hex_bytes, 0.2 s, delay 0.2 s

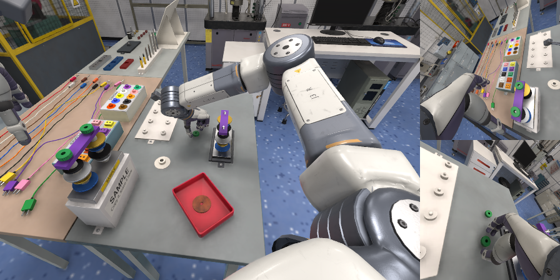R -58 511 573, 0 100 0, 59 0 81, 39, tips 15 20 124, 24 74 125, 6 74 125, -10 40 66, -21 39 60. L -327 210 267, 0 100 0, 58 0 -81, 96, tips 15 12 123, 21 -106 124, 4 -106 125, -13 -107 122, -28 -104 102. Base. Head -36 45. Camera 538, 0 70 71, 100 0 0

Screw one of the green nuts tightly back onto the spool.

80080080080080080098C800800800800800800800800800800800800800800800800800800800800800000800800800800800800800800800800800800800800800800800800800800
